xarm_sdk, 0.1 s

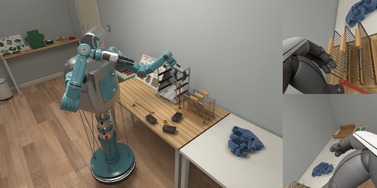R 419 -196 1459, 35 80 -49, 92 -39 1, 96, tips 15 -12 123, 21 106 124, 4 106 125. L 601 337 1090, 2 0 -100, -100 -7 -2, 33, tips 15 -22 124, 23 -71 125, 6 -71 125. Base. Camera 952 -1103 1871, -38 76 -52, 91 40 -8
right.set_servo_cartesian([419.0, -196.5, 1459.0, 178.7, -60.5, 68.1])
right.set_gripper_position(850)
right.move_thumb(15.0, -12.0, 123.1)
right.move_index(21.2, 105.6, 124.3)
right.move_middle(4.0, 106.3, 125.3)
left.set_servo_cartesian([601.2, 337.4, 1090.0, -179.0, 0.2, -86.0])
left.set_gripper_position(296)
left.move_thumb(14.9, -22.5, 124.0)
left.move_index(23.4, -71.0, 124.9)
left.move_middle(6.0, -71.0, 124.8)
base.move(0.0, 0.0, 0.0)

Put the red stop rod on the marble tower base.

right.set_servo_cartesian([419.0, -196.4, 1459.0, 178.7, -60.5, 68.1])
left.set_servo_cartesian([602.1, 337.6, 1079.6, -179.0, 0.1, -85.9])
left.set_gripper_position(297)
left.move_thumb(15.1, -22.0, 124.0)
left.move_index(23.4, -71.2, 125.0)
left.move_middle(6.0, -70.3, 124.9)
base.move(0.1, -0.2, 0.0)
